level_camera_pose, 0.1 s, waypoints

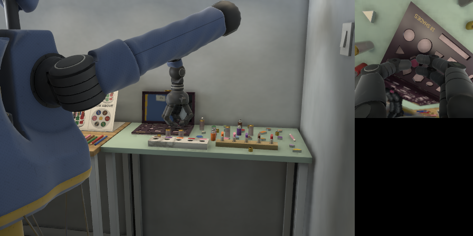R -4 435 1636, 0 100 0, -95 0 -32, 9, tips 0 -17 159, 15 14 160, -15 15 160. Base. Camera 459, 0 24 97, 100 1 0
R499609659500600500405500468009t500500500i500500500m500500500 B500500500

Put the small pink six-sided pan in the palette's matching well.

R499610659500600500405500468000t500503499i500497498m500497498 B500501500
